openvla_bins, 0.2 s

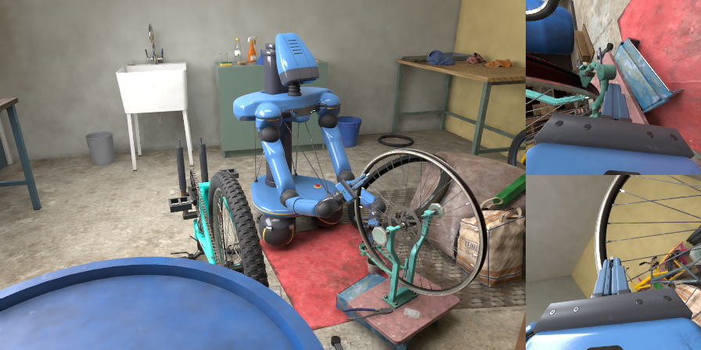R 440 12 1710, 77 -62 -15, 54 76 -37, 5. L 501 340 1869, -34 80 -50, 25 59 77, 0. Base. Camera 1270, -2 -93 -38

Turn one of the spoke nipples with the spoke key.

128 128 127 128 128 128 0 128 128 128 128 128 128 0 128 128 128
